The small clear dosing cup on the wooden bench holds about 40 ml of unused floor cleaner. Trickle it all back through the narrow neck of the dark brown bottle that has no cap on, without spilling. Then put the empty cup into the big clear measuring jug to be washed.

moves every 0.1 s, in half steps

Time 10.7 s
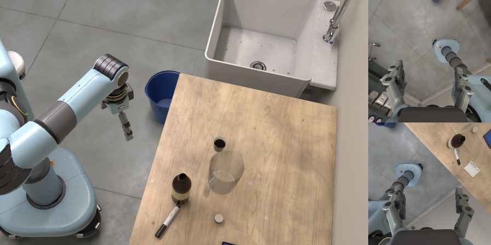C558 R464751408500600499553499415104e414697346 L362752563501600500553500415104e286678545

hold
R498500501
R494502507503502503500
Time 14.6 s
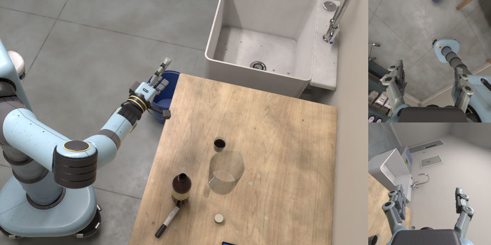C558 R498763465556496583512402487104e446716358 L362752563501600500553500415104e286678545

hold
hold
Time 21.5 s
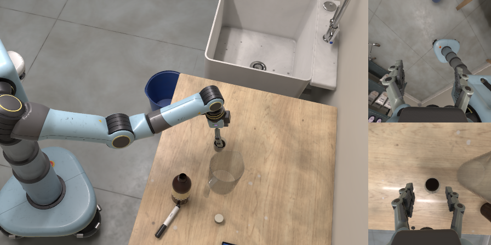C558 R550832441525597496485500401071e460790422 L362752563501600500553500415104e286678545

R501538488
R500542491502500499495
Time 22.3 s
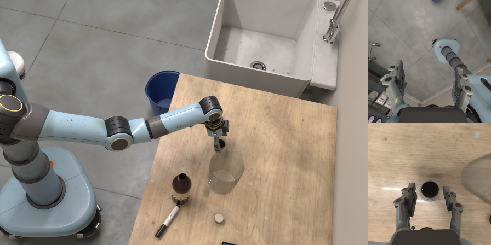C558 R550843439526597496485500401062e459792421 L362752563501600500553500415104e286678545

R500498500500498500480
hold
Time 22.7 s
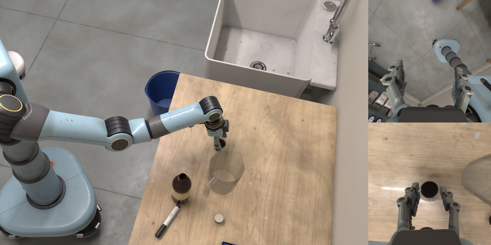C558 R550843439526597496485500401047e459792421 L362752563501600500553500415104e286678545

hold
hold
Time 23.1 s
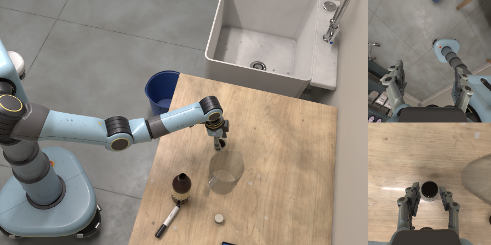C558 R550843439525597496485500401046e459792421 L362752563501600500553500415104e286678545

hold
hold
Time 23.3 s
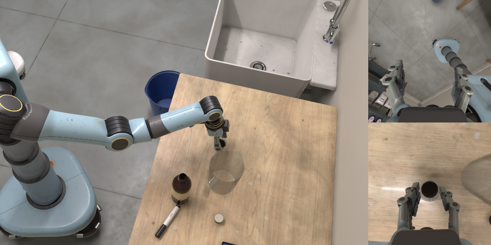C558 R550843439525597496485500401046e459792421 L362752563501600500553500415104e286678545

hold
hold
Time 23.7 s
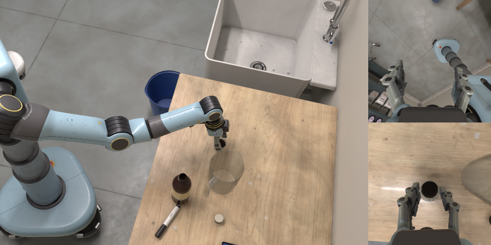C558 R550843439525597496485500401046e459792421 L362752563501600500553500415104e286678545

hold
hold
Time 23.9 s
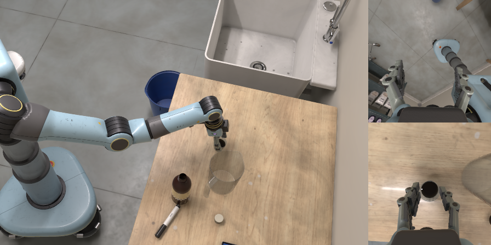C558 R550843439526597496485500401046e458792421 L362752563501600500553500415104e286678545

hold
hold
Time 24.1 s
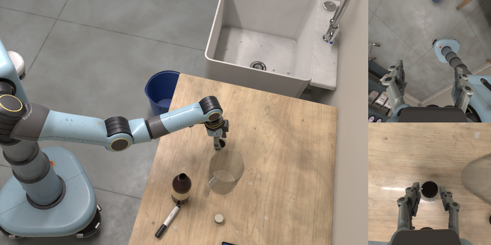C558 R550843439526597496485500401046e459792421 L362752563501600500553500415104e286678545

hold
R500494500
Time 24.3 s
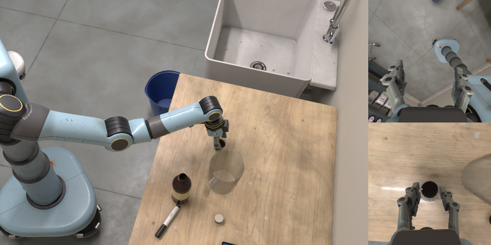C558 R550843439525597496485500401046e459792421 L362752563501600500553500415104e286678545

R500488500
R500476500
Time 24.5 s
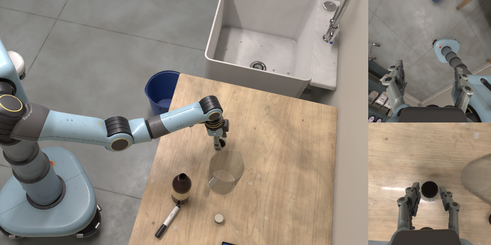C558 R550842439526597496485500401046e459792421 L362752563501600500553500415104e286678545

R499466498
R499448498
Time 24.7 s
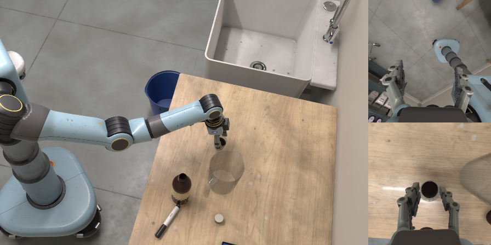C558 R550839439526597496485500401046e459792420 L362752563501600500553500415104e286678545

R500434500
R500418500
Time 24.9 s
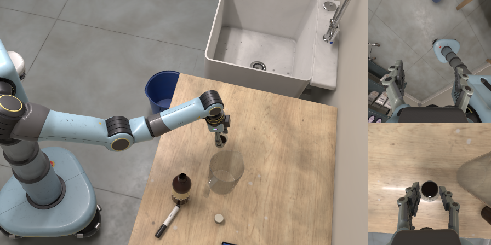C558 R550833439526597497485500401046e460791420 L362752563501600500553500415104e286678545

R499408498
R498402496
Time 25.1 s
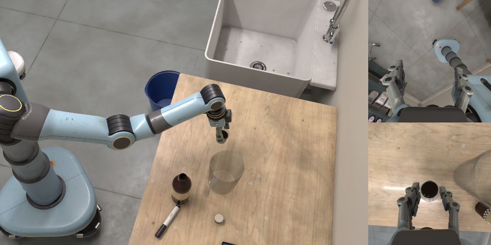C558 R550824439526597497485500401046e461788420 L362752563501600500553500415104e286678545

R496404491499502498500
R493414479497506497500
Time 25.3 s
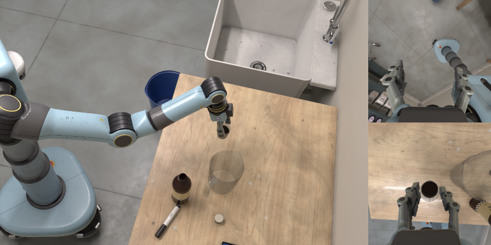C558 R550814439526596496485500401046e462785420 L362752563501600500553500415104e286678545

R490426467498510496500
R485444452498514495500
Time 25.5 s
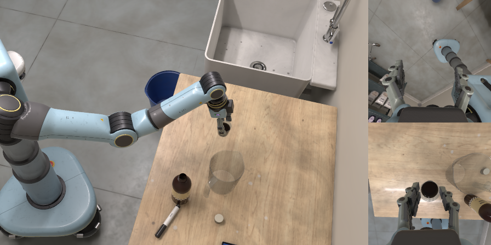C558 R549806436527596495482500402046e463784419 L362752563501600500553500415104e286678545

R481456436497518493500
R478474420495522489500
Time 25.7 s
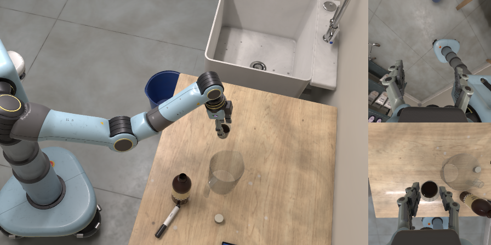C558 R547801430530595492476499403046e463785415 L362752563501600500553500415104e286678545

R475484408494526487500
R471494399494528487500
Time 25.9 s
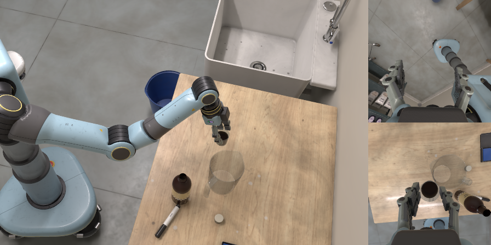C558 R544799421534593488468499405046e462789408 L362752563501600500553500415104e286678545

R469496396493528488500
R469496396493528488500
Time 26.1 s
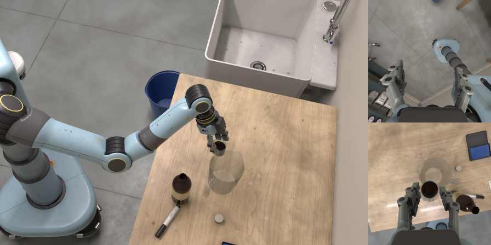C558 R541798411536591482459499409046e459792399 L362752563501600500553500415104e286678545

R469498400495528489500
R466498408495526489500
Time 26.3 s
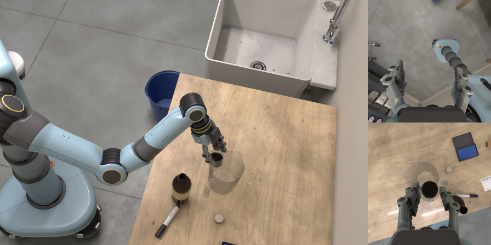C558 R538798401538589477450499413046e457793389 L362752563501600500553500415104e286678545

R466502417495522489500
R464504433496516491500
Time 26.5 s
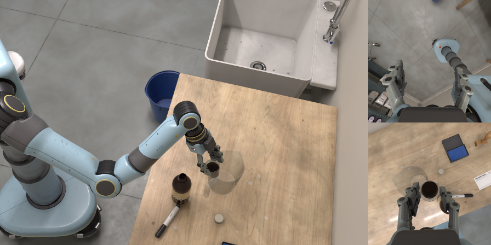C558 R535798393540587472444499417046e453793379 L362752563501600500553500415104e286678545

R462506444497514493500
R461508460498510495500
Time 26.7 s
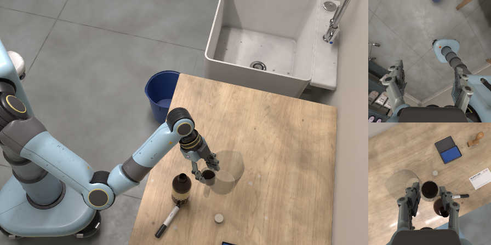C558 R531798387541585469440500420046e449791370 L362752563501600500553500415104e286678545

R461510471497506497500
R466512482497502499500
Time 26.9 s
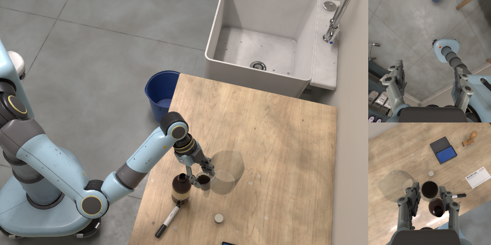C558 R527799384542584467438500422046e446789363 L362752563501600500553500415104e286678545

R470510487
R477508493500500500500
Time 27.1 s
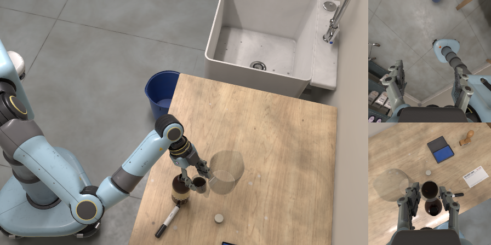C558 R524801383542584466438500422046e443787358 L362752563501600500553500415104e286678545

R482506495
R490504498
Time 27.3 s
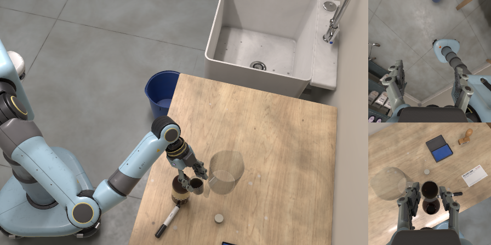C558 R522801382543584466438500422046e442785355 L362752563501600500553500415104e286678545

R495502498
R497500499
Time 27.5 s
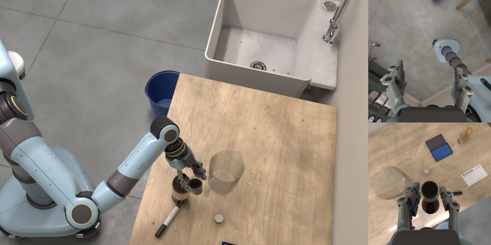C558 R522802382542584466438500422046e441784354 L362752563501600500553500415104e286678545

hold
hold
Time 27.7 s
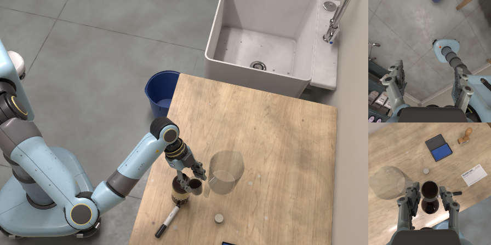C558 R521802382542584466438500422046e441784354 L362752563501600500553500415104e286678545

hold
hold
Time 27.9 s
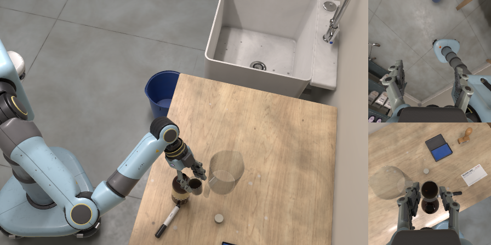C558 R521802382542584466438500422046e441784354 L362752563501600500553500415104e286678545

R500498500499500498500
hold
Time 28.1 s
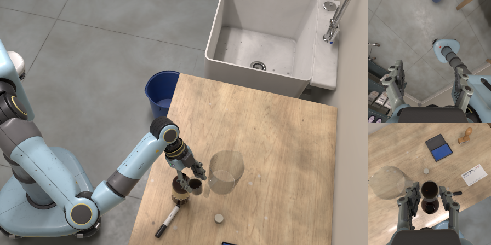C558 R521802382543584466438500422046e441784354 L362752563501600500553500415104e286678545

hold
hold
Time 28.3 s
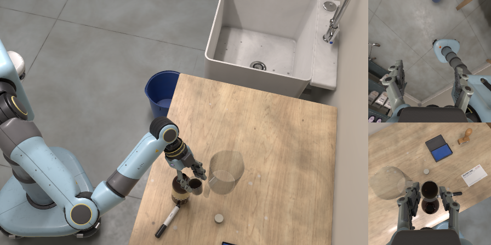C558 R521802382543584466438500422046e441784354 L362752563501600500553500415104e286678545

hold
hold
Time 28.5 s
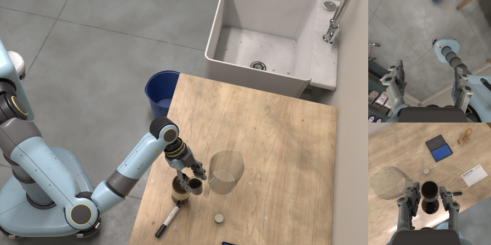C558 R521802382543584466438500422046e441784354 L362752563501600500553500415104e286678545

hold
hold
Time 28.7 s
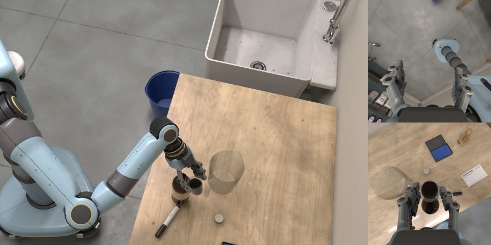C558 R521802382543584466438500422046e441784354 L362752563501600500553500415104e286678545

hold
R497498503499500498500
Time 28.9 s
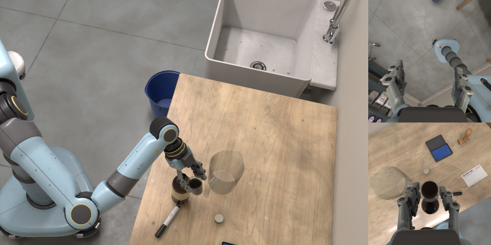C558 R521802382543584466438500422046e441784354 L362752563501600500553500415104e286678545

R492496506498500496500
R487494510495500493500
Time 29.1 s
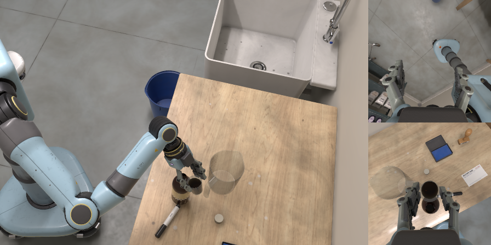C558 R521801383544583465438500422046e441784354 L362752563501600500553500415104e286678545

R486494513491500491500
R486498513491500489500
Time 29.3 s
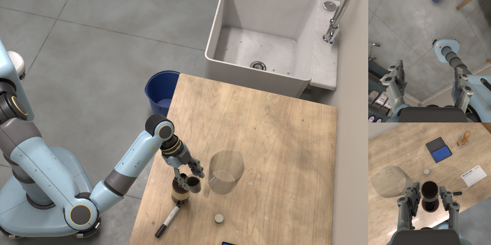C558 R519801384547581463438500422046e440786354 L362751563501600500553500415104e286678545

R489502509490500487500
R490502507490500487500
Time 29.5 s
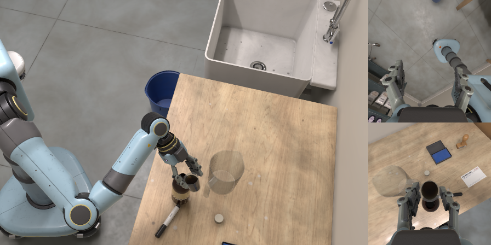C558 R518801385550577460438500422046e439787354 L362752563501600500553500415104e286678545

R492502506490500487500
R493500505490500487500
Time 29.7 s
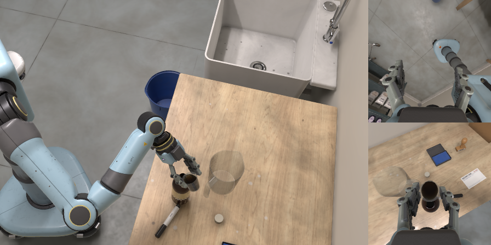C558 R518801386554573458438500422046e438790355 L362751563501600500553500415104e286678545

R495502502490500487500
R496500502490500487500
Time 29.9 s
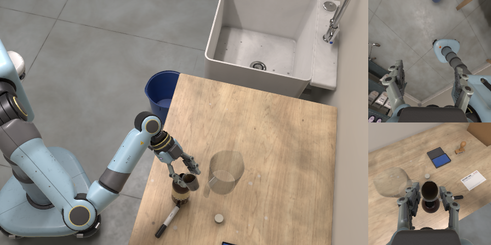C558 R517801386557569455438500421046e437792355 L362752563501600500553500415104e286678545

R497498499491502489500
R498498501491502491500
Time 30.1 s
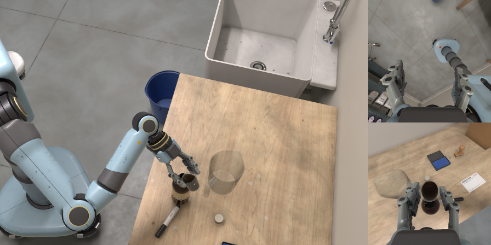C558 R517801386560565453438500422046e436794356 L362751563501600500553500415104e286678545

R500498500493500490500
R498500501493500490500
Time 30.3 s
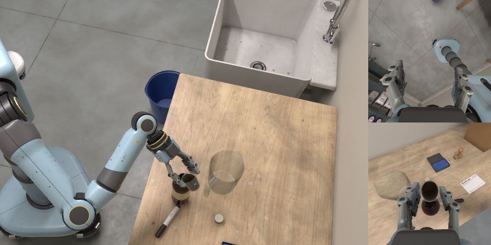C558 R517801386562562451438500422046e435796357 L362752563501600500553500415104e286678545

R497500499494500492500
R498500501492500492500
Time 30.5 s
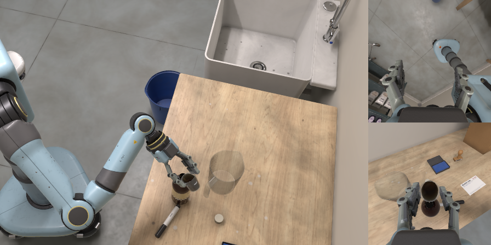C558 R517801386563559450438501422046e434798358 L362751563501600500553500415104e286678545

R500498500492500492500
R498498501494500492500
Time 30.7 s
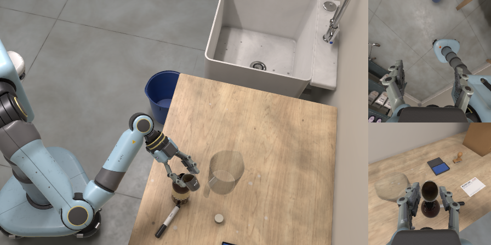C558 R517801386565556448438500422046e433800359 L362752563501600500553500415104e286678545

R498498501494500492500
R498500501494500492500
